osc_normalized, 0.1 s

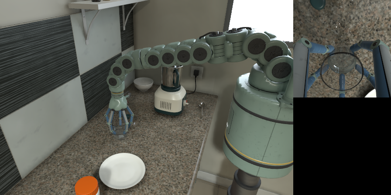R 656 86 53, 0 0 -100, -43 90 0, 68, tips 0 -41 191, 38 -12 192, 23 32 191, -24 33 191, -38 -13 191. Camera 171 865 738, 34 -81 -48, -92 -39 0

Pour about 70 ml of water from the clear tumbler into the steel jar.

[0.001, -0.004, 0.081, 0.000, 0.000, 0.000, 0.42, 0.000, 0.000, 0.000, 0.000, 0.000, 0.000, 0.000, 0.000, 0.000, 0.000, 0.000, 0.000, 0.000, 0.000, 0.000]
